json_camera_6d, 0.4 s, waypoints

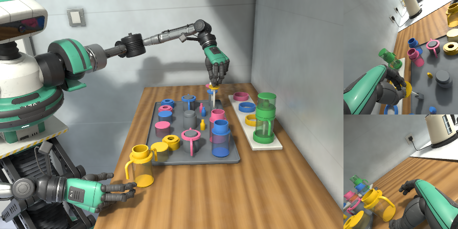R -136 178 759, 63 -1 77, 75 23 -62, 74, tips 15 2 124, 24 91 125, 6 91 125, -10 40 66, -21 39 60. L 166 -126 1123, 6 91 40, -43 -34 84, 1, tips 15 -40 124, 24 -58 126, 6 -55 125, -10 -40 60, -21 -40 54. Base. Camera 516, -5 -91 -41
{"right": {"position": [-0.136, 0.178, 0.759], "rotation": [0.168, -0.974, -0.153, 0.754, 0.227, -0.616], "gripper": 0.074, "thumb": [0.015, 0.002, 0.124], "index": [0.024, 0.091, 0.125], "middle": [0.006, 0.091, 0.125], "ring": [-0.010, 0.040, 0.066], "little": [-0.021, 0.039, 0.060]}, "left": {"position": [0.166, -0.126, 1.123], "rotation": [-0.900, 0.222, -0.374, -0.431, -0.339, 0.836], "gripper": 0.001, "thumb": [0.015, -0.040, 0.124], "index": [0.024, -0.058, 0.126], "middle": [0.006, -0.055, 0.125], "ring": [-0.010, -0.040, 0.060], "little": [-0.021, -0.040, 0.054]}, "base": [0.000, 0.000, 0.000]}

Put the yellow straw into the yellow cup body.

{"right": {"position": [-0.136, 0.178, 0.759], "rotation": [0.168, -0.974, -0.153, 0.754, 0.227, -0.616], "gripper": 0.074, "thumb": [0.015, 0.002, 0.124], "index": [0.024, 0.091, 0.125], "middle": [0.006, 0.091, 0.125], "ring": [-0.010, 0.040, 0.065], "little": [-0.021, 0.039, 0.060]}, "left": {"position": [0.128, -0.142, 1.056], "rotation": [-0.900, 0.222, -0.375, -0.432, -0.340, 0.835], "gripper": 0.000, "thumb": [0.016, -0.041, 0.124], "index": [0.023, -0.055, 0.125], "middle": [0.006, -0.056, 0.125], "ring": [-0.010, -0.041, 0.061], "little": [-0.021, -0.040, 0.055]}, "base": [0.000, 0.000, 0.000]}
